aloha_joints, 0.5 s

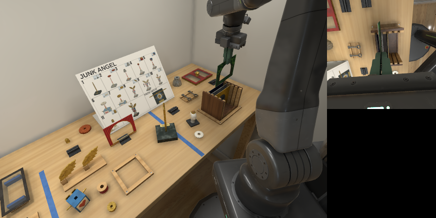R joints 84 23 84 -3 71 61, 35 -469 1101, -4 -4 -100, -59 80 -1, 2. Torso joints 478. Base. Camera 339 221 1454, -1 -76 -65, -100 7 -7
[1.461, 0.404, 1.462, -0.051, 1.240, 1.061, 0.02, 0.478, 0.000, 0.000, 0.000]

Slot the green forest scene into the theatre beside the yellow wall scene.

[1.430, 0.286, 1.621, -0.053, 1.203, 1.095, 0.03, 0.478, 0.000, 0.000, 0.000]
